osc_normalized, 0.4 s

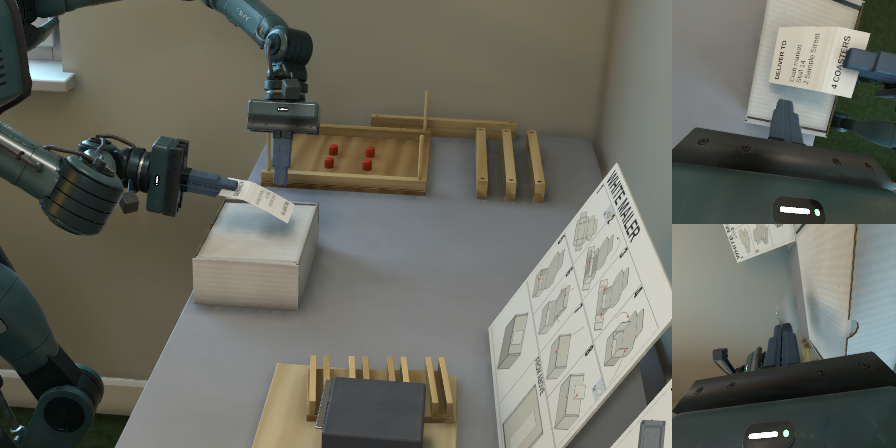R 460 15 939, 99 -1 -14, -14 0 -99, 0. L 528 91 931, 0 -41 -91, -100 -1 0, 0. Base. Camera 779 -1554 1575, -9 91 -40, 99 11 2

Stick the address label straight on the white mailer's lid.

[0.019, -0.037, -0.157, 0.000, 0.000, 0.000, 1.00, 0.081, -0.214, -0.048, 0.158, 0.003, 0.000, 1.00, 0.000, 0.000, 0.000]
